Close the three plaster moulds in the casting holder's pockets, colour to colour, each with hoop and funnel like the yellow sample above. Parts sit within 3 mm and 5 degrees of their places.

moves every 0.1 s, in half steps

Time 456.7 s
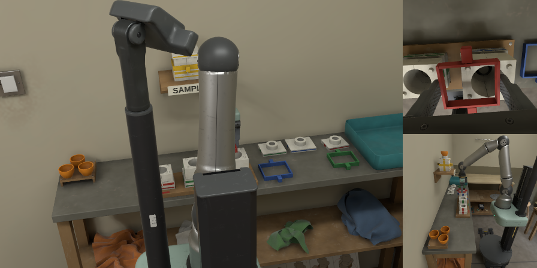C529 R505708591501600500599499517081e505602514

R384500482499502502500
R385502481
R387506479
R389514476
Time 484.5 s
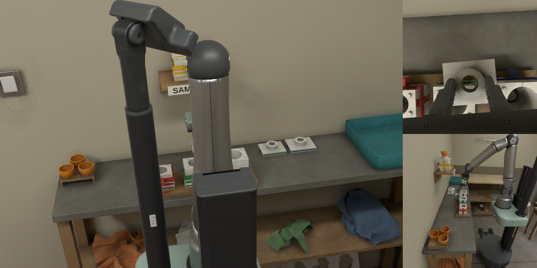C529 R489704596494593537598500517041e499599500

R388508460
R393516454499502502500
R407520452499504502500
R421522455
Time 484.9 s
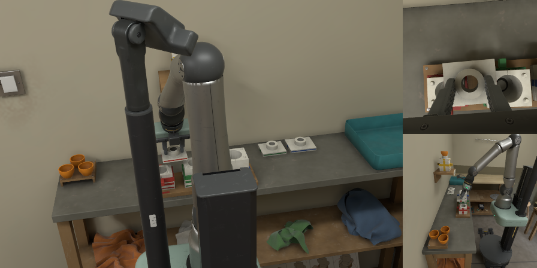C529 R466707586494593537599500516041e495599497

R442520465500502500500
R463516476500502500500
R482508487
R494502495
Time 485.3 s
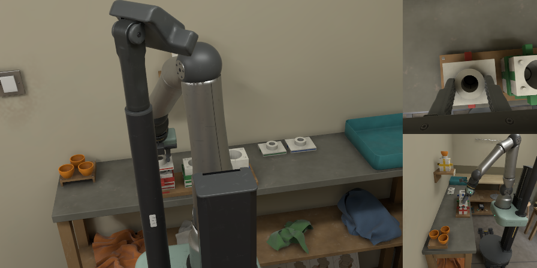C529 R457711580495593538599500515041e494599498

hold
hold
R500510503499502502500
R501520506
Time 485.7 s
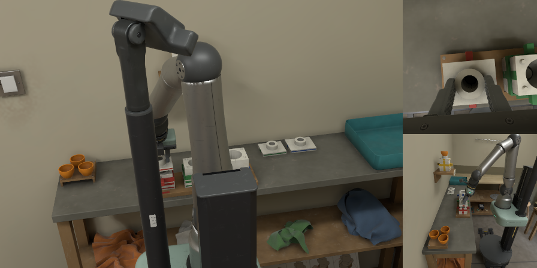C529 R456711581494593537599500514041e494599499

R500522503498502499500
R500520500
R500512500500500500500
hold
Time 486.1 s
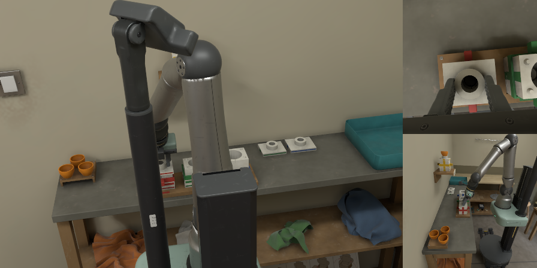C529 R456715581495593537599500513041e494599503

hold
R500504500500500500525
hold
hold
